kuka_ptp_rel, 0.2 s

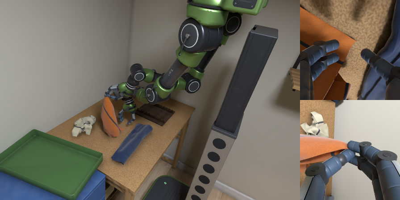R joints -49 13 96 -10 -92 27, 529 181 327, 81 30 -50, 47 17 87, 0, tips 0 0 144, 12 4 146, -12 1 146. L joints -24 21 51 13 -101 36, 488 42 74, 14 13 -98, -97 -17 -16, 34, tips 0 26 146, 12 -25 146, -12 -25 146. Torso joints 838. Base. Camera -108 960 939, 36 -77 -52, -86 -49 13

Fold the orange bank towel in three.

R: PTP_REL {A1 -0.84, A2 -0.38, A3 0.51, A4 -0.27, A5 -0.25, A6 0.76}
R: GRIP(0.4)
L: PTP_REL {A1 -0.05, A2 -1.76, A3 2.87, A4 0.07, A5 -1.05, A6 0.30}
L: GRIP(33.8)
SET_base({forward 5.2, left -1.9, turn_left 0.00})
